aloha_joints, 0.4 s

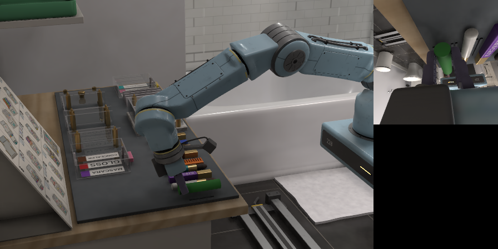R joints -19 67 -18 52 -10 97 -26, 677 143 42, -31 1 -95, -1 -100 0, 23. Torso joints 505. Base. Camera 966 1194 665, -25 -88 -39, -96 28 -1
[-0.324, 1.176, -0.309, 0.902, -0.173, 1.701, -0.461, 0.32, 0.505, 0.000, 0.000, 0.000]

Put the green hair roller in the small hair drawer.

[-0.264, 1.056, -0.354, 1.053, -0.148, 1.614, -0.557, 0.25, 0.505, 0.000, 0.000, 0.000]
